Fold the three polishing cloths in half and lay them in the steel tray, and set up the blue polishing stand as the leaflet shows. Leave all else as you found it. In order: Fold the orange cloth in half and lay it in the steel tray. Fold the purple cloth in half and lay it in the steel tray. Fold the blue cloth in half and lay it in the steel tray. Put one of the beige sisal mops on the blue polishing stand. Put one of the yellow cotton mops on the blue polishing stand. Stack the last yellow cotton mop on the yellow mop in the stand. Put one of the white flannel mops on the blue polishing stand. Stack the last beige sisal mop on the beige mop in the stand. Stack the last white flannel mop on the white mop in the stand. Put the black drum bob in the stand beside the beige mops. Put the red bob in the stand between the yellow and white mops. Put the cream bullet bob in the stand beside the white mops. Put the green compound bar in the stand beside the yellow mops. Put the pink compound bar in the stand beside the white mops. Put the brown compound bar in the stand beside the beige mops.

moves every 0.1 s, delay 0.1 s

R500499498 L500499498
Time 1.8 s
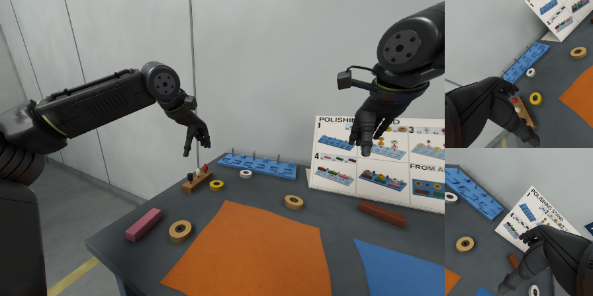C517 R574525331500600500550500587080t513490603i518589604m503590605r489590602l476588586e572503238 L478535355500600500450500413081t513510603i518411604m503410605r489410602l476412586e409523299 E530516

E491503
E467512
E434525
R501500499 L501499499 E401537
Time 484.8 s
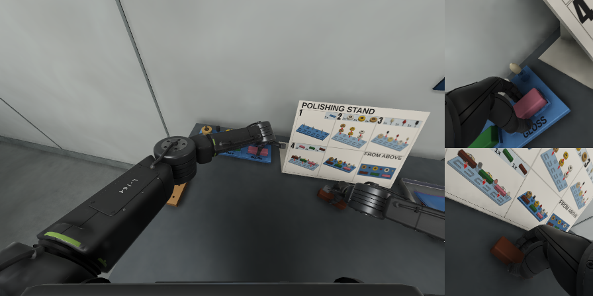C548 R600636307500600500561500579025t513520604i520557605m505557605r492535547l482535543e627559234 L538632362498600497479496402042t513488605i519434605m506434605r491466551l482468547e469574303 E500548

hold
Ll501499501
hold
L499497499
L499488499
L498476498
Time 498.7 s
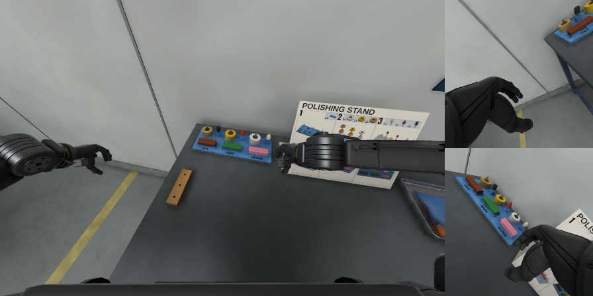C548 R547606323500600500499500600044t513511604i520568606m505568606r492534556l482533550e616543272 L396606321500600500508500400042t513488605i519434605m505434606r491466555l482467550e369556228 E500548

hold
hold
hold
hold
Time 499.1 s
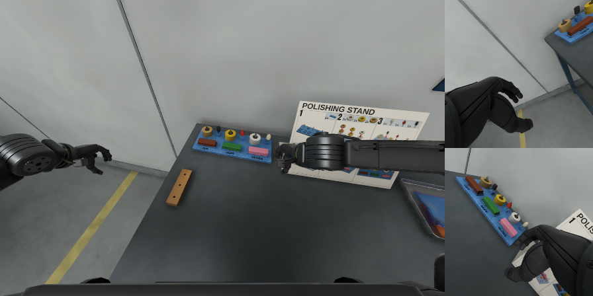C548 R547606323500600500499500600044t513511604i520568606m505568606r492534556l482533550e616543272 L396606321500600500508500400042t513488605i519434605m505434606r491466555l482467550e369556228 E500548

done
